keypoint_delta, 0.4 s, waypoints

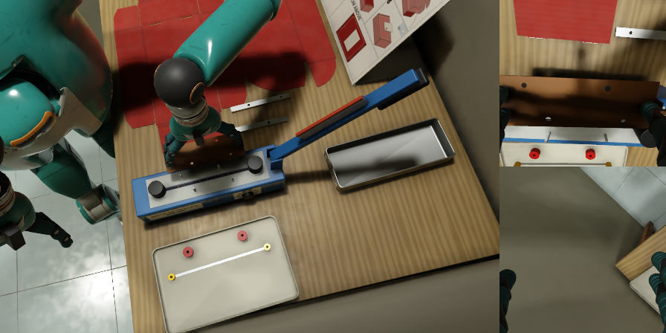R -360 544 50, -23 88 -42, 52 48 71, 126, tips 0 -75 146, 12 74 147, -12 74 147. L -123 707 302, 1 100 -1, 97 -1 25, 126, tips 0 67 148, 12 -78 145, -12 -78 145. Base. Camera 829, -4 94 34, 100 5 0

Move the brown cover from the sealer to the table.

R499500500501501500502500500 L540500559496500501504500503t500517493i500490495m500491495 B500500500
